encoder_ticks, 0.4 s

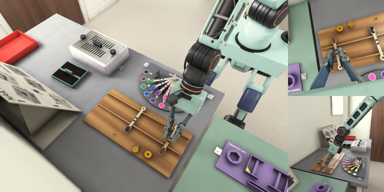R joints 20 27 13 113 0 14 -12, 598 -67 51, 46 2 -89, 3 -100 0, 16. Torso joints 259. Base. Camera 860 30 667, -45 -35 -82, -59 81 -3
2272,2351,2190,3333,2047,2206,1915,16,259,0,0,2048

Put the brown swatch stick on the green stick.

2262,2371,2180,3335,2042,2188,1919,16,259,0,0,2048
